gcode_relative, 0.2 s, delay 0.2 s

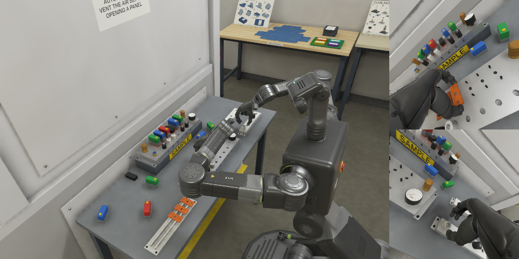R 432 -288 72, 0 0 -100, 100 1 0, 32, tips 15 23 124, 24 71 125, 7 71 125, -10 40 66, -21 39 59. L 490 20 57, 0 -1 -100, -100 0 0, 53, tips 15 -13 124, 24 -81 125, 7 -81 125, -10 -43 56, -22 -42 51. Base. Camera -56 893 970, 46 -66 -60, -84 -53 -6

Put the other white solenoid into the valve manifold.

T1 G91 G1 X-0.2 Y-0.3 Z-9.7 A0.0 B0.0 C0.0 S16.2
T1 M100 (thumb) 0.0 8.3 0.0
T1 M100 (index) 0.0 -8.8 0.0
T1 M100 (middle) 0.0 -8.7 0.0
T2 G91 G1 X0.2 Y-0.9 Z-5.7 A0.0 B0.0 C0.0 S38.3
